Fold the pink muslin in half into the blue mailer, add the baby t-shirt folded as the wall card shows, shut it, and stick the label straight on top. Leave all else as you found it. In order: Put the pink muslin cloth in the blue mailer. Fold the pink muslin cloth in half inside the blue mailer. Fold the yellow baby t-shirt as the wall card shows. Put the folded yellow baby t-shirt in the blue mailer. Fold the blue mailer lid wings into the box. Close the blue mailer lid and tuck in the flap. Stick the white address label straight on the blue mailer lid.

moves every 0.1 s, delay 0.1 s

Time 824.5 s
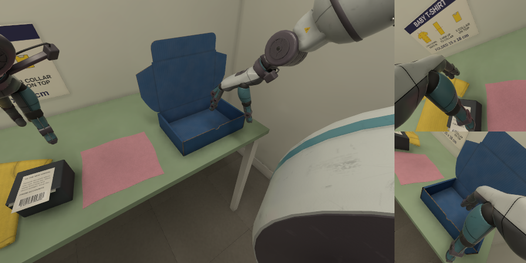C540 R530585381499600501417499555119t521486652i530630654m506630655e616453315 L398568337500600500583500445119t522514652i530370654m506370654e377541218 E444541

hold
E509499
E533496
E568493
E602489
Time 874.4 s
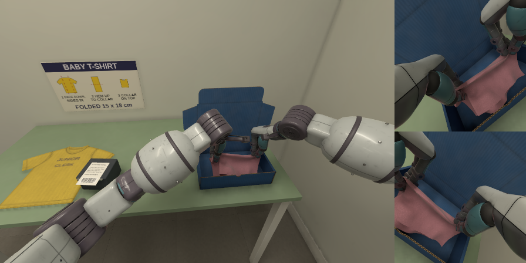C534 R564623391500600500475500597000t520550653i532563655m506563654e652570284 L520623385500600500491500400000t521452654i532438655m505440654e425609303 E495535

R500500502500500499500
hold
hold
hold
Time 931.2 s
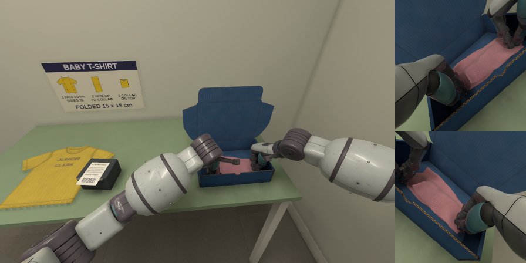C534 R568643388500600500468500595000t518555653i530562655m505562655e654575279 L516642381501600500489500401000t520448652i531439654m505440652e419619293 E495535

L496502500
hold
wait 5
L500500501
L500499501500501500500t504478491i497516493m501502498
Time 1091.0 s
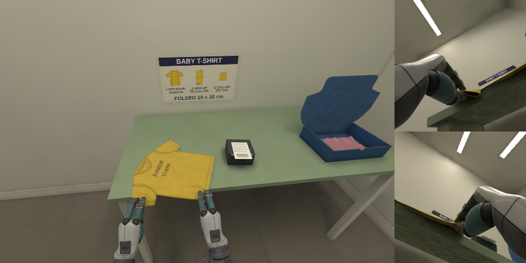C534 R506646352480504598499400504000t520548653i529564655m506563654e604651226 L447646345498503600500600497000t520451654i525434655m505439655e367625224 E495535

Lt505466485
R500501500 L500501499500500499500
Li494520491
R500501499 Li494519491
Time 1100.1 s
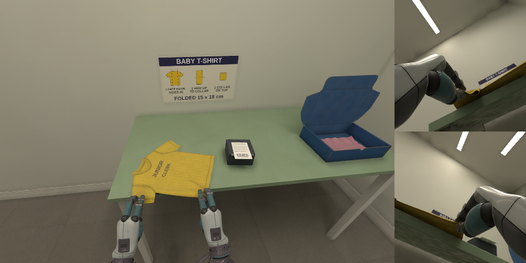C534 R506641352479508597500400508000t519549653i529563655m506563654e604651223 L447639344496509600500600491000t521449653i530434655m505439655e363621223 E495535

R500477499494498502500 L500471500494498502500e488487498
R500476499495499501500 L501470500494498501500
R500476500495499501500 L501470500495498501500
R501477501495498501500 L501470501495498501500
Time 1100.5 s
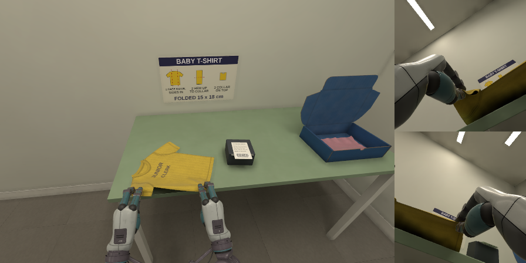C534 R506632352477515596503401516000t519549653i529563655m506563654e604651219 L447629344493516598498599484000t521449653i530434655m505439655e359616222 E495535

R501477501495498501500 L500470501495498501500
R501476501495498501500 L501470501495498500500
R500477500495498501500 L501470501495498500500e494491506
R501477500495497501500 L501470501495498501500e495491508
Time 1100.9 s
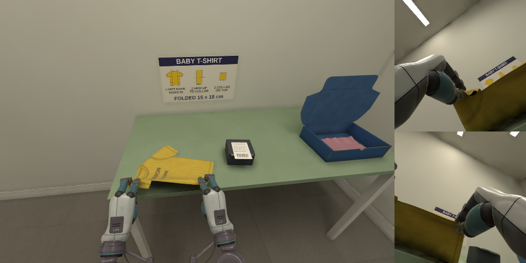C534 R506622352474523594503403525000t519549653i529564655m506563654e601652215 L448615345490525596498597475000t521449653i530434655m505439655e356612223 E495535

R501477501495497501500 L501470501495497501500e496492508
R501476502495498500500 L501471501495497501500
R501476502495498500500 L502470502495498500500
R501477501495498501500 L502471502495498500500
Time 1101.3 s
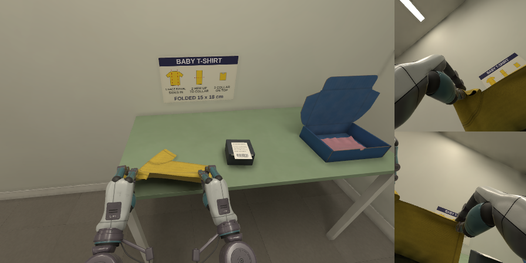C534 R506614353471529591503405531000t519549653i529564655m506563654e599653215 L448605345487531594498595469000t521449653i530434655m505439655e355610225 E495535

R501478501495498501500 L502472502495498501500
R500481502495498501500 L502476502496498501500e499495514
R500486502496498500500 L501481501497498500500
R500490501 L501487501498499500500
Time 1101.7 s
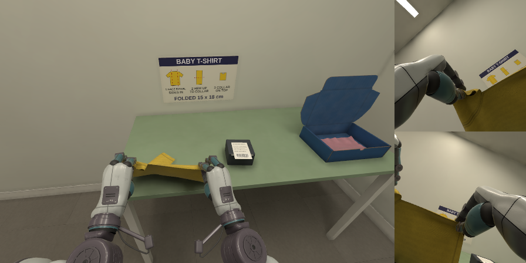C534 R506604353467536587503408539000t519549653i529564655m506563654e606650226 L449593346484538591498592461000t521449653i530434655m505439655e355608232 E495535

R500494500499499500500 L500493500
L500497500
hold
R501500500
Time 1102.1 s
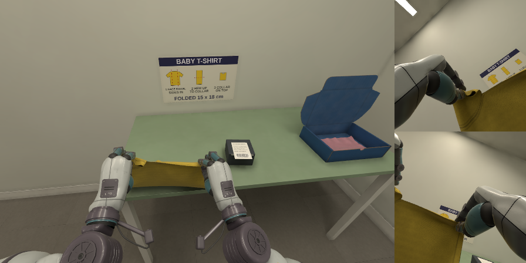C534 R506602353466537586502408540000t519549653i529564655m506563654e608649228 L449590346483539591498592460000t521449653i530434655m505439655e355608233 E495535

hold
R500500500 L500500500499500500500
hold
hold
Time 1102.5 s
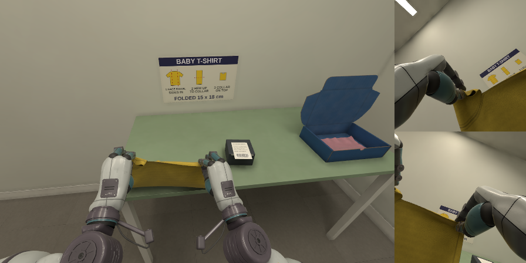C534 R506602353466537586502408540000t519549653i529564655m506563654e608649228 L449590346483539590498592460000t521448653i530434655m505439655e355608233 E495535

hold
hold
hold
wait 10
B493500500
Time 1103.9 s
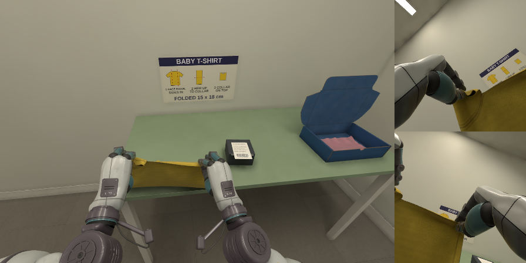C534 R506602353466537586502408540000t519549653i529564655m506563654e608649228 L449590346483540590498591459000t521448653i530434655m505439655e355608233 E495535

B480499500
L500499497 B463499501
B451499501
B445499501
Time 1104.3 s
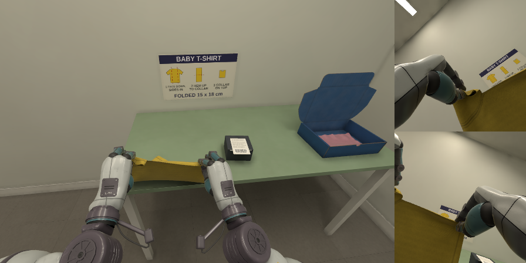C535 R506603353466537586502409540000t519549653i529564655m506563654e608649227 L449590346483540590498591459000t521448653i530434655m505439655e355607232 E495535

B447498501
B455499501
B470499501
B487500500
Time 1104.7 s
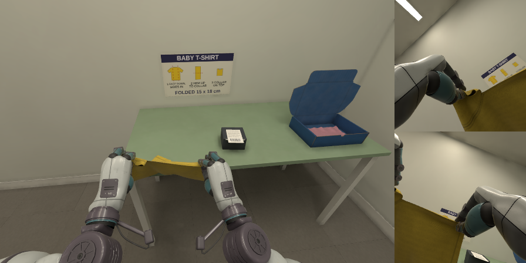C534 R506602353466537587502408540000t519549653i529564655m506563654e607649230 L449590346483539590498592460000t521448653i530434655m505439655e354608235 E495535

hold
hold
hold
hold
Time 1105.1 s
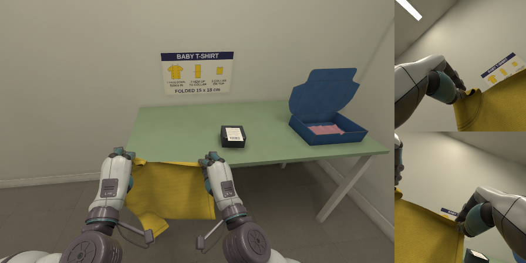C535 R506603353466537586502409540000t519549653i529564655m506563654e608649227 L449590345483540590498591459000t521448653i530434655m505439655e355607232 E495535

hold
hold
hold
hold
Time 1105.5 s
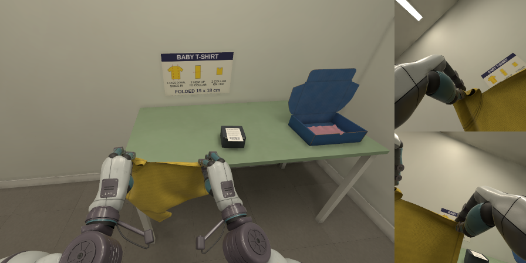C534 R506602353466537586502408540000t519549653i529564655m506563654e608649227 L449590346483540590498591459000t521448653i530434655m505439655e355608232 E495535

hold
hold
hold
hold
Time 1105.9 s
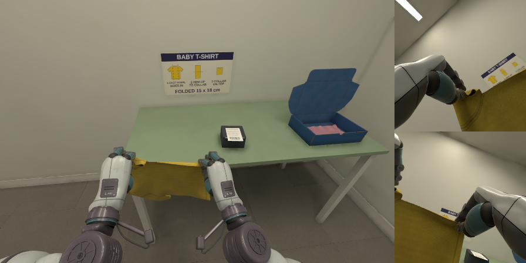C534 R506602353466537587502408540000t519549653i529564655m506563654e608649228 L449590346483540590498591459000t521448653i530434655m505439655e355608233 E495535

hold
hold
hold
hold
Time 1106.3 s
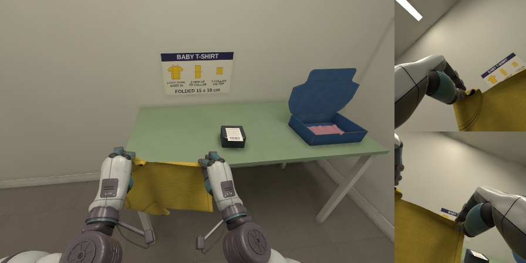C534 R506602353466537586502408540000t519549653i529564655m506563654e608649228 L449590346483540590498591459000t521448653i530434655m505439655e355608232 E495535

hold
hold
hold
hold
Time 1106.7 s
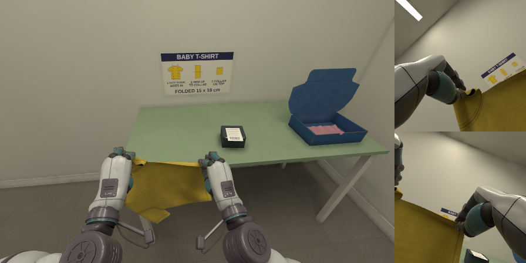C534 R506602353466537586502408540000t519549653i529564655m506563654e608649228 L449590346483540590498591459000t521448653i530434655m505439655e355608232 E495535

hold
hold
hold
hold
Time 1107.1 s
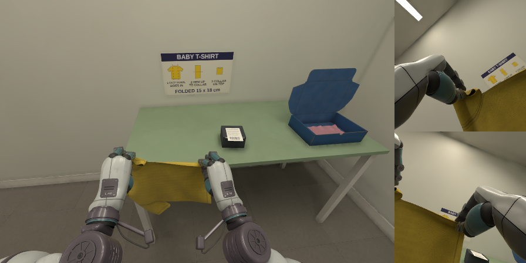C534 R506602353466537586502408540000t519549653i529564655m506563654e608649228 L449590346483540590498591459000t521448653i530434655m505439655e355608232 E495535

hold
hold
hold
hold
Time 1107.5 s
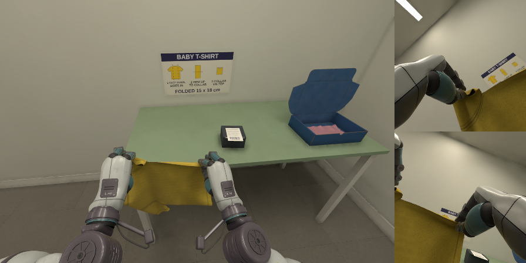C534 R506602353466537586502408540000t519549653i529564655m506563654e608649228 L449590346483540590498591459000t521448653i530434655m505439655e355608232 E495535

hold
hold
hold
hold
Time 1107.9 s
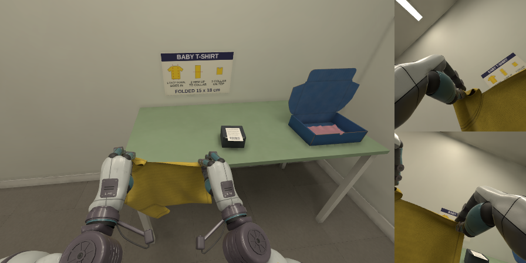C534 R506602353466537586502408540000t519549653i529564655m506563654e608649228 L449590346483540590498591459000t521448653i530434655m505439655e355608232 E495535

hold
hold
hold
hold
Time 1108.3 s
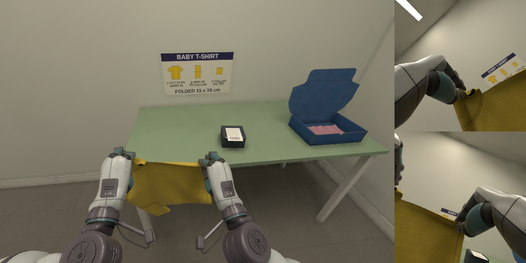C534 R506602353466537586502408540000t519549653i529564655m506563654e608649228 L449590346483540590498591459000t521448653i530434655m505439655e355608232 E495535

hold
hold
hold
hold
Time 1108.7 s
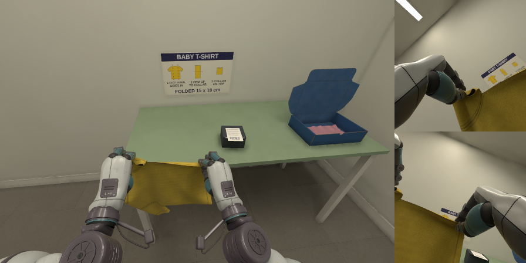C534 R506602353466537586502408540000t519549653i529563655m506563654e608649228 L449590346483540590498591459000t521448653i530434655m505439655e355608232 E495535

hold
hold
hold
hold
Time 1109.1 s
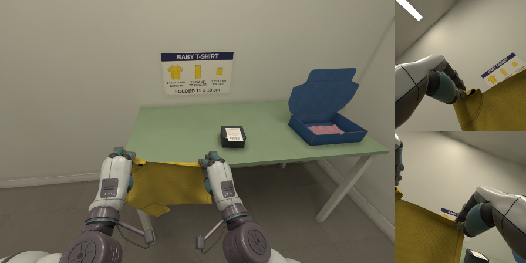C534 R506602353466537586502408540000t519549653i529563655m506563654e608649228 L449590346483540590498591459000t521448653i530434655m505439655e355608232 E495535

hold
hold
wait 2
R500502505499500500500 L501501504499500500500
R501504510498499500500 L501503509498499500500
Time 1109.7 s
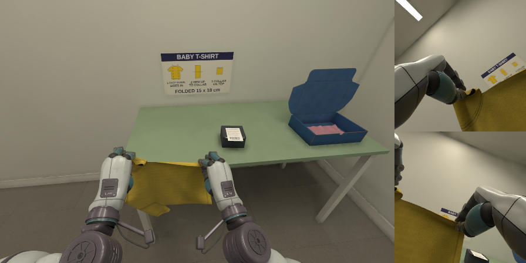C534 R506602353466537586502408540000t519550653i529563655m506563654e608649228 L449590346483540590498591459000t521448653i530434655m505439655e355608233 E495535

R502506516497499500500 L502505516497499500500
R503508521496499500500 L503506520496499500500
R502509525495498500500e509492525 L503506523495499500500e509504518
R502509526494498500500e512489528 L502506525495498500500e510503521
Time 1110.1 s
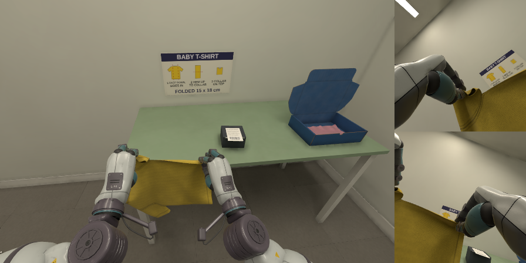C534 R507605359465541585502410544000t519550653i529563655m506563654e609648233 L450592351482543588499590456000t521448653i530434655m505439655e358610237 E495535

R502510526494498500500e511489528 L502506527494498500500
R502510526494498500500e510489526 L503506527494498500500
R502508526494498500500e509488526 L503505526494498501500
R502506525494498500500e509487526 L502504526495499501500
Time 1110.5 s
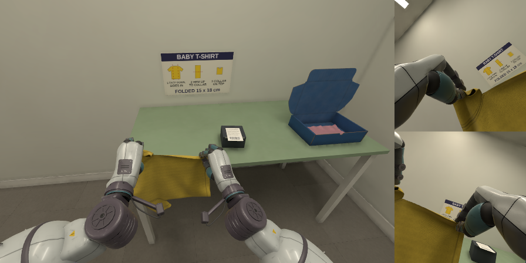C534 R507609370463547580500414551000t519550653i529563655m506563654e613644244 L450595362480550584500586448000t521448653i530434655m505439655e362611245 E495535

R502507524494499500500e507489524 L501505527495499500500
R501507524495499500500e504490523 L501504528495499500500
R501506523495500500500e501492522 L501503528495500500500
R501505523496501500500e499493520 L501502527496501500500
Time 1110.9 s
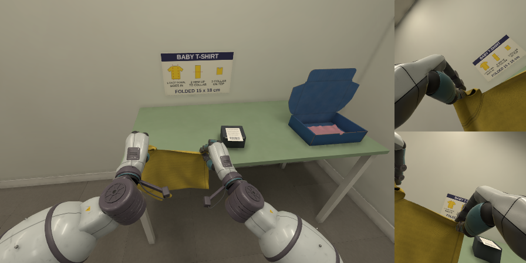C534 R508613382461554575499419558000t519550653i529564655m506563654e615638256 L451598375477557579501581442000t521447653i530434655m505439655e367612256 E495535

R501505523496501500500 L500502527496502500500
R500503522496501500500 L500502528496502500500
R500504521496501500500 L500503528496501500500
R500505521496501500500 L500504528496501499500e507494516
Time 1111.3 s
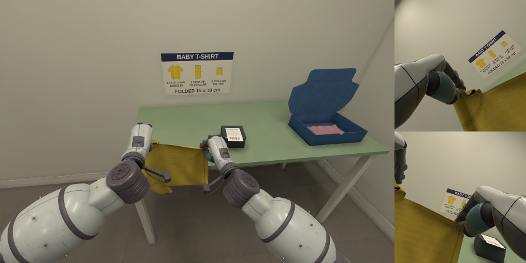C534 R508615390462558572500422562000t519550653i529564655m506563654e614636262 L451599385479561576500578437000t521447653i530434655m505439655e369610261 E495535

R501505520496501500500 L500503527496501500500e505493516
R500505518496501500500 L500504527497502500500e506494515
R500507517496501500500 L500507526497502500500e507496514
R500507516497501500500 L499507526497501500500e507496513
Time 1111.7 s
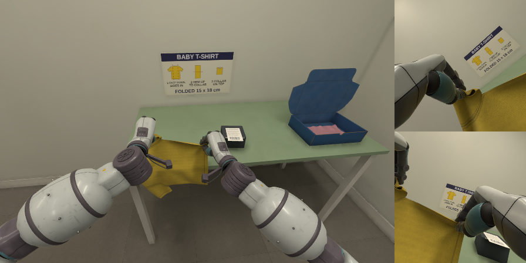C534 R508617399463562569501426567000t519550653i529564655m506563654e611634270 L451601398480566573499574433000t521447653i530434655m505439655e373608269 E495535

R500508516497501500500 L500509526497501500500e508497513
R500509515497501500500 L500511525497501500500e509498512
R500509515497501500500 L500512525497501500500e509498511
R500509514497501500500 L500512525497501500500e509498512
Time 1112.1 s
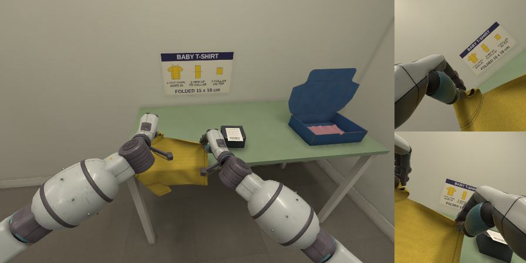C534 R508621405464565567502429570000t519550653i529564655m506563654e609633274 L451605409481569570498571430000t521447653i530434655m505439655e377607274 E495535

R500510514497501500500 L500514524497501500500e509498512
R500511514497501500500 L499515524498501500500
R500509513497501500500 L500514524498502500500
R500510512497501500500 L501515523497502500500
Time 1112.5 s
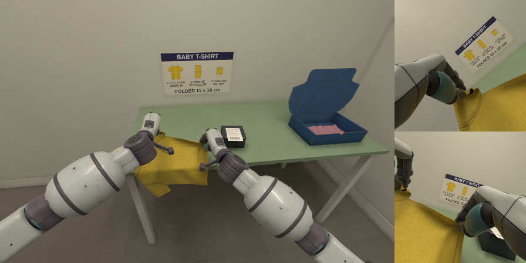C534 R508625411465568565503432573000t519550653i529564655m506563654e606632278 L451611419482572567497568427000t521447653i530434655m505439655e381607279 E495535

R501510511497502500500 L501515522497501500500
R500510511497502500500 L501516522497501500500e510497512
R501510511497501500500 L501517521498502500500e510496511
R500509511498501500500 L500517521498502500500e510497510
